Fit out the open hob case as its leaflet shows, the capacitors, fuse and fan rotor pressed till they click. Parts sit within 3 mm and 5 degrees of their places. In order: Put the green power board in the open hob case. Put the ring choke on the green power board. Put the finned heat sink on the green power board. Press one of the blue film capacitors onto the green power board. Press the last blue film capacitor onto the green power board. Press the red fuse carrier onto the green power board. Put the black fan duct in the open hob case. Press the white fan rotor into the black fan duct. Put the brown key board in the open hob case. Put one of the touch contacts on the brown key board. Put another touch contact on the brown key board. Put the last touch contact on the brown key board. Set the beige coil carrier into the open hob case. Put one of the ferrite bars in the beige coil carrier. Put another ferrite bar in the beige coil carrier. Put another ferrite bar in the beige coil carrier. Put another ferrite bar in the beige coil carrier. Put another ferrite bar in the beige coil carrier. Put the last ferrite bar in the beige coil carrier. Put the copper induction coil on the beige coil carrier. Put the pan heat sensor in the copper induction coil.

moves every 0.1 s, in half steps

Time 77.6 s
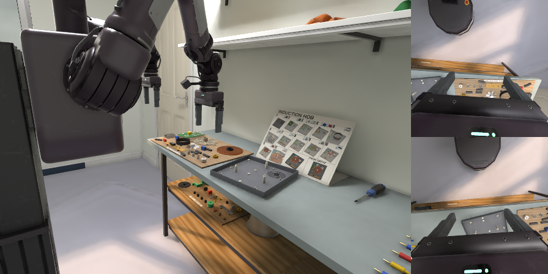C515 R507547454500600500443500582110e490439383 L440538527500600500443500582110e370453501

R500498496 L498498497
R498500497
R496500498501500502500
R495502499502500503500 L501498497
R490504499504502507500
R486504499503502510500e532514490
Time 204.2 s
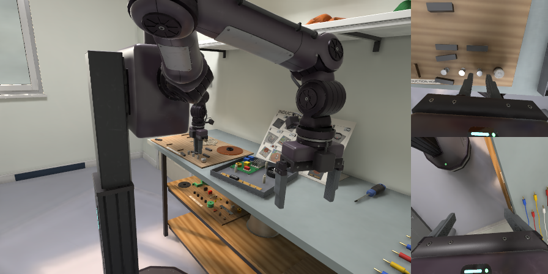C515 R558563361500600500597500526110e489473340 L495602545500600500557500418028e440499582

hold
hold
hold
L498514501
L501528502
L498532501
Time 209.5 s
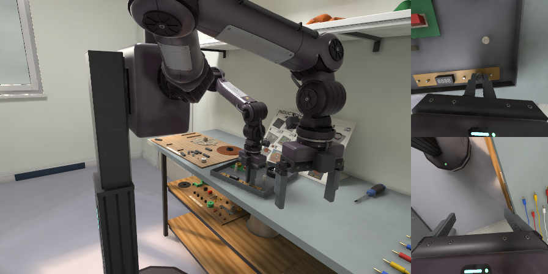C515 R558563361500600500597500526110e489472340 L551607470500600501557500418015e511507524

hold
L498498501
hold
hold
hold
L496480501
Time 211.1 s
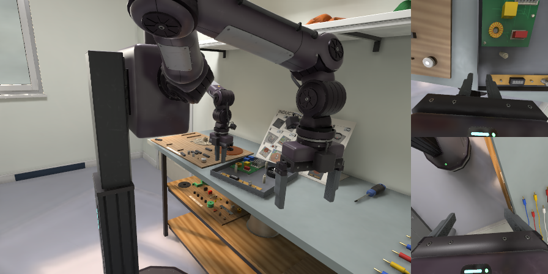C515 R557563361500600500597500526110e489472341 L522599509500600500566500425029e483499567

L422500605500492500500
L422500605501492502500
L422504602501490502500
L427504595500490500500
L433506587500492500500
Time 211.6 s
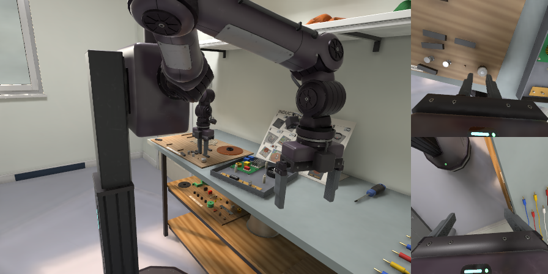C515 R557563361500600500597500526110e489472340 L499600539500600500573500432029e448498581

L442508574500494500500
L455506561500494500500e418520500
L469504543
L480504528501498502500
L489500515
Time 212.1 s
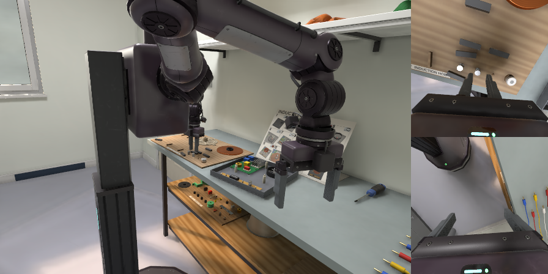C515 R557563361500600500597500526110e489472340 L489602554500600499576500435029e428501581

hold
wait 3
L499500498
hold
L499500498
hold
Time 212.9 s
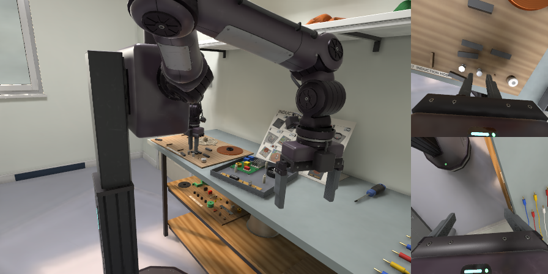C515 R557563361500600500597500526110e489472340 L488602554500600500576500435029e428501581

hold
L498514501
L498528501
L498532501
L500526500
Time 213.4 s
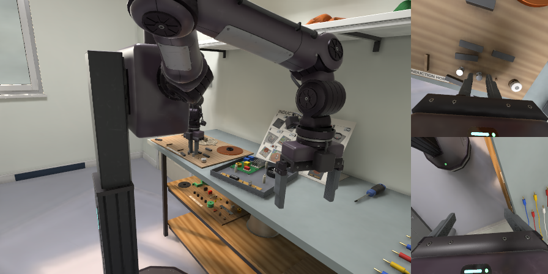C515 R557563361500600500597500526110e489472340 L489608554500600500576500435029e430502582

L497514500
hold
hold
L499500498502500499481
hold
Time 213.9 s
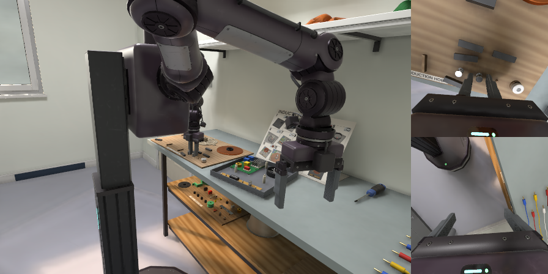C515 R557563361500600500597500526110e489472340 L488609554500600500576500435029e430503582

hold
hold
hold
hold
L497498500500500500496
L497498500500500500505
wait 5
L502480496
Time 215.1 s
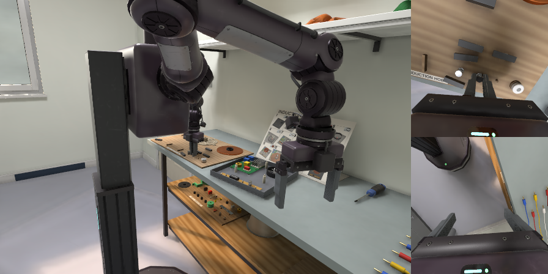C515 R557563361500600500597500526110e489472340 L488609554500600500576500435014e430503582

L505462485
L525460449
L542470414
L553484390
L559494382
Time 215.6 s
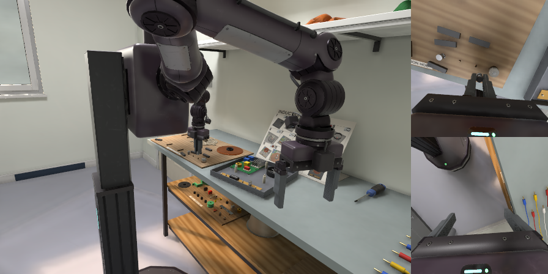C515 R557563361500600500597500526110e489472340 L497601538500600501576500435014e447501581

L561498381e644502462
L561496384
L566496387
L573496392
L582496397e605506414
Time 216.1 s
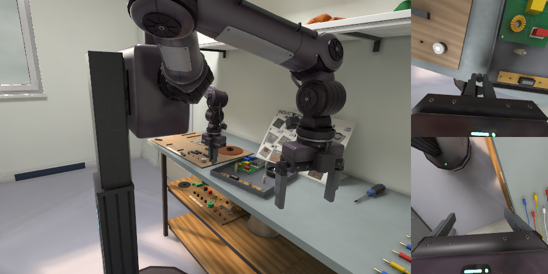C515 R557563361500600500597500526110e489473341 L516600506500600501576501435014e484504566

L588498403499500498500e596484403
L586502410e582484399
L580502418
L566504430
L551506445
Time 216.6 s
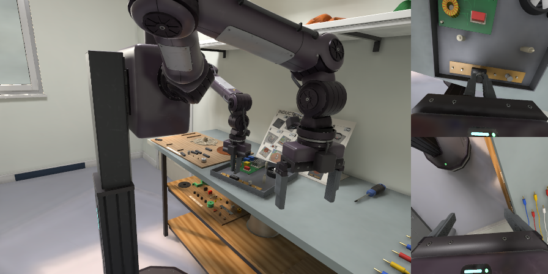C515 R558563361500600500597500526110e489472341 L539601482500600501576501435014e504503541

L535504461
L522502476
L509500489
hold
hold
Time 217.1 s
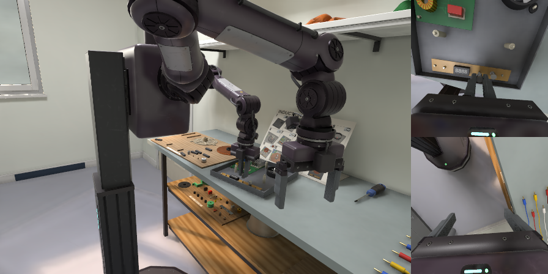C515 R558563361500600500597500526110e489472341 L545602476500600500576500435014e508504533

hold
hold
hold
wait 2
L497508503
L497516503
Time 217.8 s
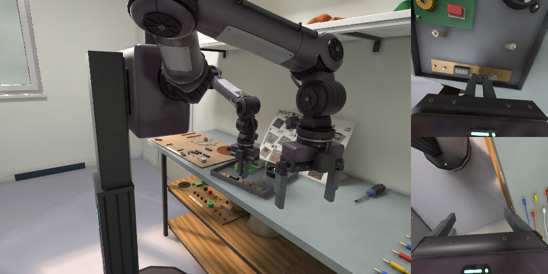C515 R558563361500600500597500526110e489472341 L544603476500600500576500435014e508505533

L498518501
L498516501
L498514501
L498512501
hold
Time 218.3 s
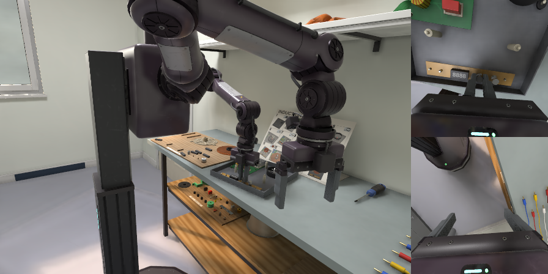C515 R558563361500600500597500526110e489472341 L545607476500600500576500435014e508507533

hold
hold
L497500500500500500510
L497500500500500500508
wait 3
L497498503
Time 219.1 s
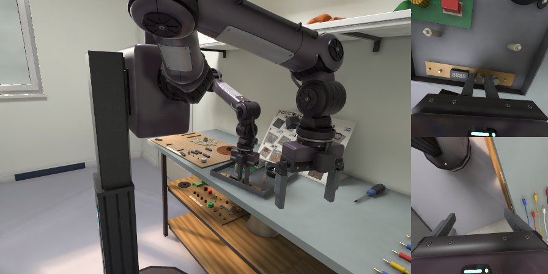C515 R558563361500600500597500526110e489472341 L545608476500600500576500435022e508508532

L497498503
hold
hold
L497480500
L492462507
L472460538
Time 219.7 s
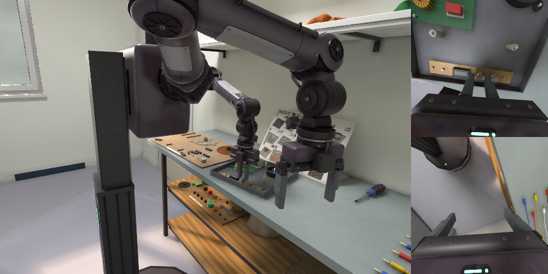C515 R558563361500600500597500526110e489472341 L544604477500600500576500435022e507505534

Re504502499 L447470570e466472574
L430482593e450472591
L422490602500500500507
L420496604
L422496602
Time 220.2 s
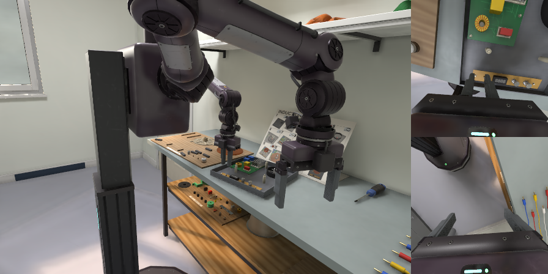C515 R557563361500600500597500526110e489472340 L526599501501600500576500435022e492499559

L422496602
L422496602
L420498604e383486564
L420500604e374488554
L426500598e375498539
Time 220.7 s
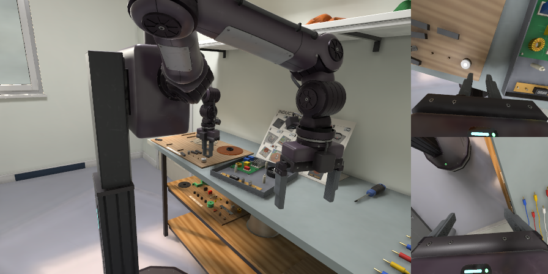C515 R557563361500600500597500526110e489473340 L505598529500600500576500435029e460497578

L431502589e382504526
L442506574e403506513
L456506559500502500500
L469504543
L477502528
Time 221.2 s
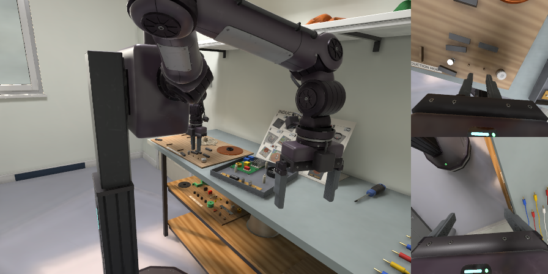C515 R557563361500600500597500526110e489473340 L492600548501600500575499434029e434498582

L488502513
L495500504
hold
hold
hold
B500501500
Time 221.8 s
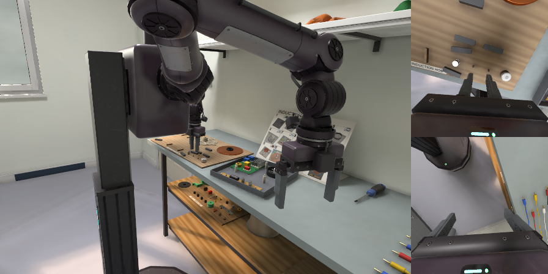C515 R557563361500600500597500526110e489473340 L490600549500600500576500434029e432499582

B500510501
B500524502
B499535503
B499536503
B499526503
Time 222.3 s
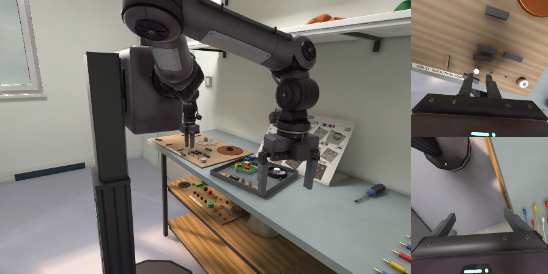C515 R551563373500600500596500527110e483473352 L482600561500600500576500435029e423499592

B500511501
hold
hold
L502498493501500502500
hold
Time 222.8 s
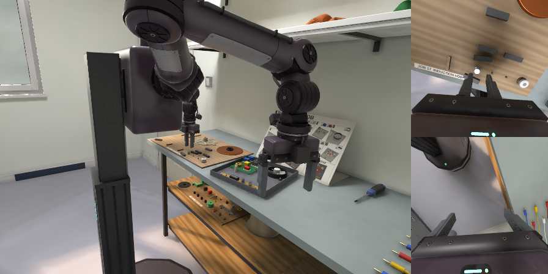C515 R551564374500600500596500527110e483473354 L482600562500600501576501435029e423499595

hold
hold
L500498500
hold
hold
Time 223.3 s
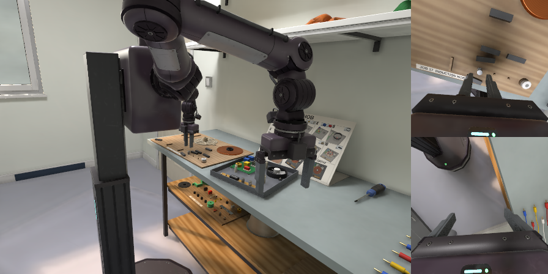C515 R550563375500600500596500527110e482473354 L481600563500600500576500435029e423499595

L499506498
L497514500
L496512501
hold
hold
hold
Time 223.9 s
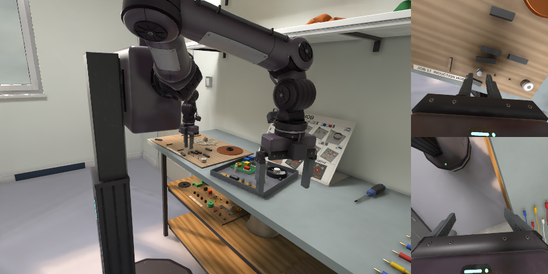C515 R550563375500600500596500527110e482473354 L481602563500600500576500435029e424499595

hold
L500514500e501512502
L500528500e507524502
L498532501e508522503
L498526501e504518502
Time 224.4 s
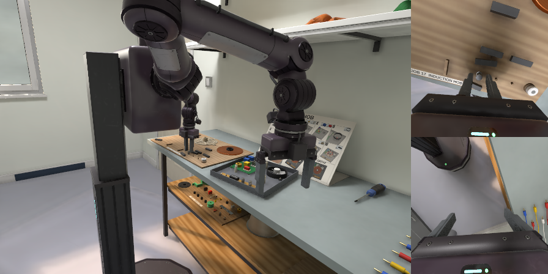C515 R550563375500600500596500527110e482473354 L482607563500600500576500435029e425503595

Le503508500
L497504500
hold
L497500500500500500481
hold
hold
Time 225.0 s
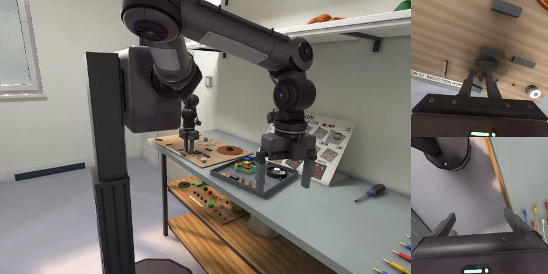C515 R550563375500600500596500527110e482472354 L482609563500600500576500435026e425504595

hold
hold
hold
hold
L499498498500500500496
L499498498500500500505
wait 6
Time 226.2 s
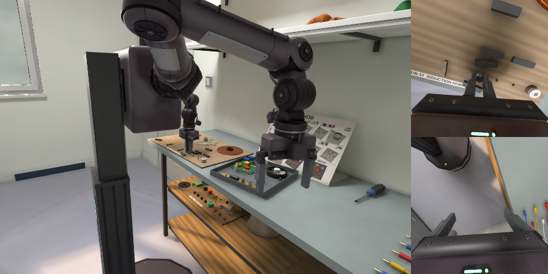C515 R550563375500600500596500527110e482472354 L482609563500600500576500435014e425504595

L502480496
L508460485
L531460450
L554472415
L568484395500500500500e638494483
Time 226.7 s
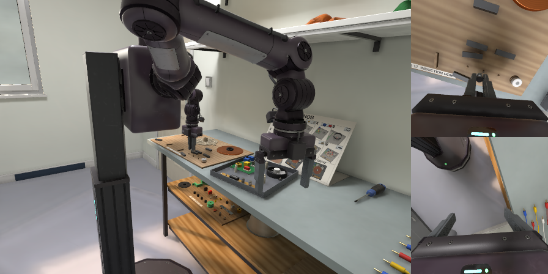C515 R550563375500600500596500527110e482472354 L488601553500600500576500435014e436502595

L573492388e649498465
L574496384e646506449
L572496384e634512436
L572496384e622512425
L570498385e612500412
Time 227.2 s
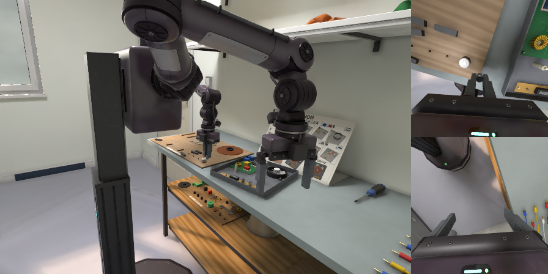C515 R550563375500600500596500527110e482473354 L509600522500600500576501435014e474504580

L570500391e600488404
L565502400e581494407
L554504415e560506420
L541504431
L528504453
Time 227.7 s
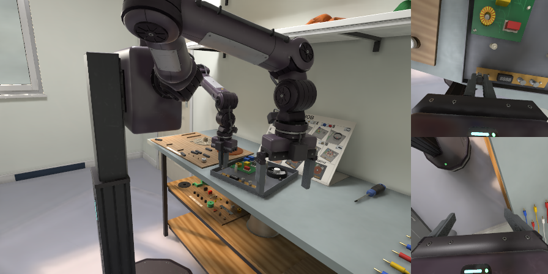C515 R551563375500600500596500527110e482473354 L526601496500600500576501435014e495504556

L518502472
L510500487
L502500496
hold
hold
L496500501
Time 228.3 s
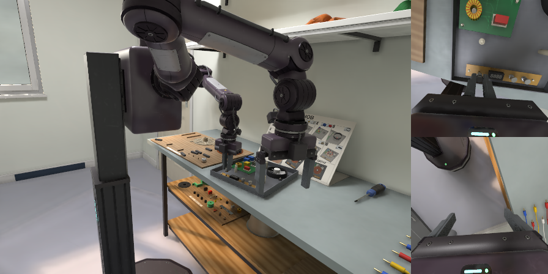C515 R550563375500600500596500527110e482473354 L529602492500600500576500435014e497505552

L496502501
hold
L498500501
hold
hold
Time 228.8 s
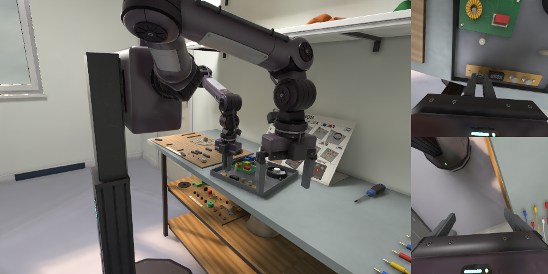C515 R550563375500600500596500527110e482473354 L529602492500600500576500435014e497505552

L496508501
L497520503
L498522501
L498518501500500500500
L497510500
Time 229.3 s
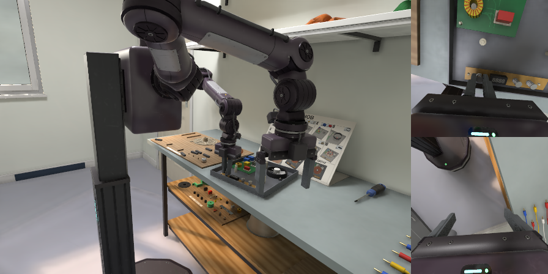C515 R550563375500600500596500527110e482473354 L529607492500600500576500435014e497507551

L497504500
hold
hold
L498500501500500500510
L498500501500500500508
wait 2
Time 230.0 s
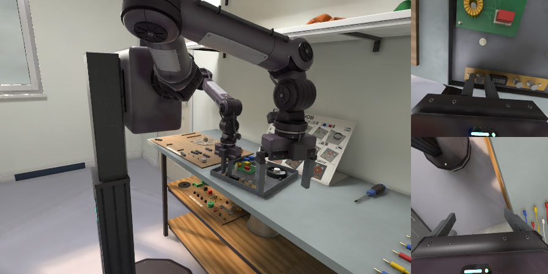C515 R550563375500600500596500527110e482473354 L529607492500600500576500435022e497508551

hold
hold
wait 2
L496478501
L495460510
L489462549
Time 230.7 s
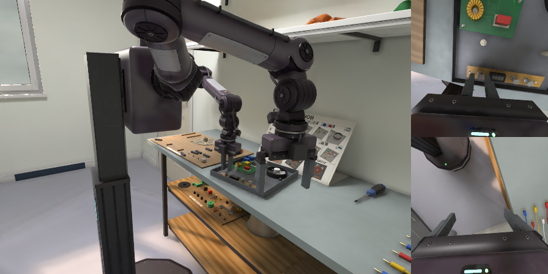C515 R551563375500600500596500527110e482473354 L528602494500600500576500435022e497506553

L482474589
L478486616500498500500e445476584
L476494629500498500522e437476580
L473498628500498500500
L474498627
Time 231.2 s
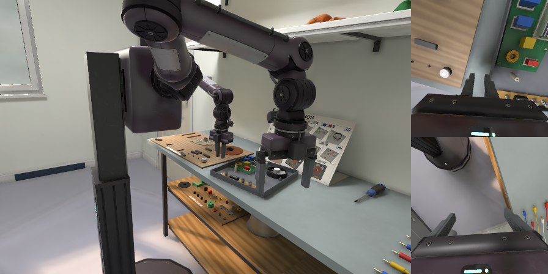C515 R550563375500600500596500527110e482472354 L523600523500600500577500436022e480499575

L476500629500498500500
L474498630
L474498630
L474498630500498500500e431486533
L476500629
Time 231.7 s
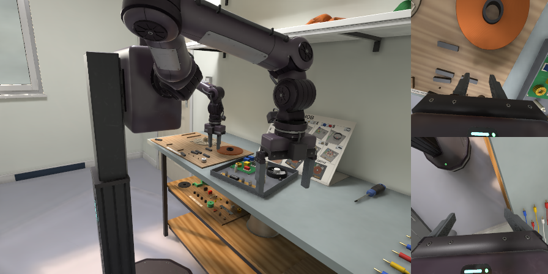C515 R550563375500600500596500527110e482472354 L516599562500600499578500438044e458497589

L476498629
L474500630501498502500
L474500630
L476500629502498499500
L476502626e480498504
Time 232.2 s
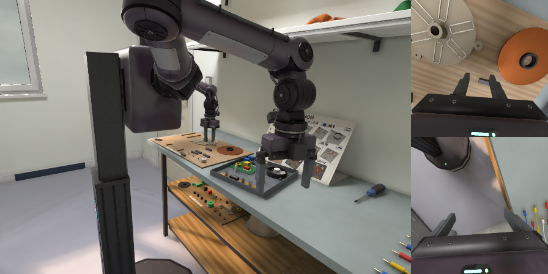C515 R550563375500600500596500527110e482472354 L509600597500600500579500439044e444497593

L478504622502498499500e491508502
L480506612e501518502
L480508593
L484504574
L489502552
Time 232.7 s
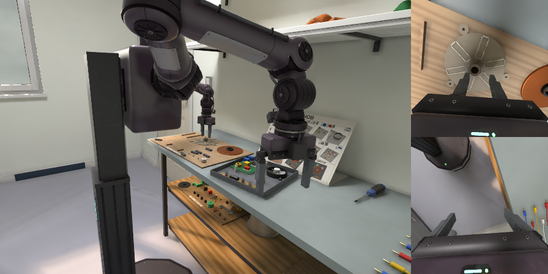C515 R550563375500600500596500527110e482472354 L505602624500600500580500439044e444499594

L493500532500498500500e512518498
L495500515
hold
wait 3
L499500498
hold
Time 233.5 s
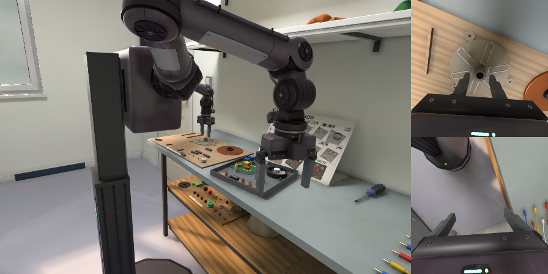C515 R550563375500600500596500527110e482472354 L504602627500600500580500440044e445501593

hold
L499498498
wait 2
L499514498
L500528497
L499530498
L499522498
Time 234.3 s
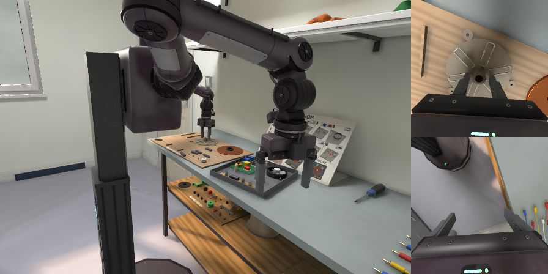C515 R550563375500600500596500527110e482472354 L505606626500600500580500440044e446504593

L497512500
hold
hold
L499498498500502500481
hold
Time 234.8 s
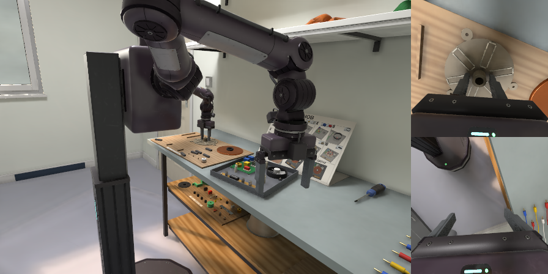C515 R550563375500600500596500527110e482472354 L504608626500600500579500439044e447505593

hold
hold
hold
hold
hold
hold
